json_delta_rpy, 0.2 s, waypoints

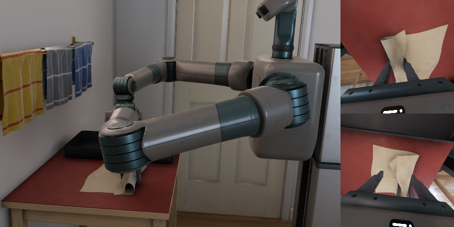R 568 -64 63, -4 26 -96, -100 1 5, 100. L 522 16 20, 0 -34 -94, 100 0 0, 42. Base. Camera 272 1220 539, 10 -97 -23, -99 -11 3

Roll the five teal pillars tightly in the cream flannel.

{"right": {"position": {"x": -18.3, "y": -5.6, "z": -12.7}, "rotation": {"roll": -6.0, "pitch": -2.7, "yaw": 0.6}, "grip": 0.80}, "base": {"forward": -0.1, "left": 0.0, "turn_left": 0.0}}
